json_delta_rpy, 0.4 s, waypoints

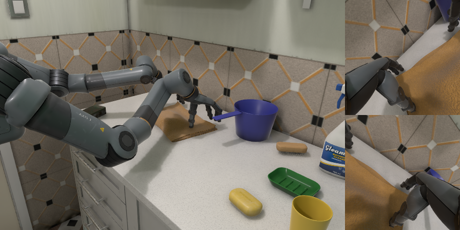R 734 -165 947, 10 -3 -99, 98 -19 10, 88, tips 17 -7 123, 28 95 127, 6 100 125, -17 100 121. L 767 63 943, 9 -1 -100, -98 18 -9, 90, tips 17 7 123, 28 -100 125, 6 -100 125, -17 -100 121. Camera 8 -839 1398, 59 70 -40, 76 -64 0

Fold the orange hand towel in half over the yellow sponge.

{"right": {"position": {"x": -0.4, "y": 0.6, "z": 3.1}, "thumb": {"thumb_x": -0.3, "thumb_y": -0.8, "thumb_z": 0.2}, "index": {"index_x": 0.2, "index_y": 4.6, "index_z": -1.5}, "middle": {"middle_x": 0.0, "middle_y": 0.1, "middle_z": -0.1}, "ring": {"ring_x": -0.3, "ring_y": 0.0, "ring_z": 0.0}}, "left": {"position": {"x": -0.4, "y": 0.6, "z": 3.2}, "thumb": {"thumb_x": 0.2, "thumb_y": 0.2, "thumb_z": -0.3}, "index": {"index_x": 0.1, "index_y": -0.5, "index_z": 0.0}, "middle": {"middle_x": 0.0, "middle_y": 0.6, "middle_z": 0.0}, "ring": {"ring_x": -0.2, "ring_y": -0.2, "ring_z": 0.0}}}
